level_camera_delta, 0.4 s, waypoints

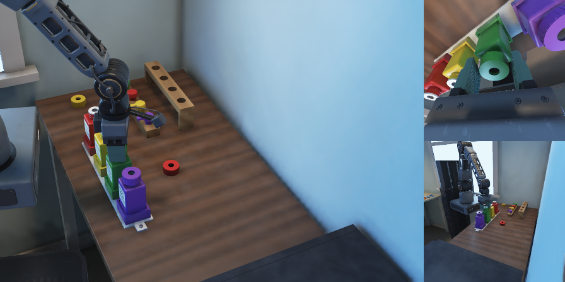R -180 832 1019, 1 100 0, 6 0 -100, 51. Base. Camera 1728, 3 62 79, 100 -5 0

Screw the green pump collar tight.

R500500500499401500500 B500500500
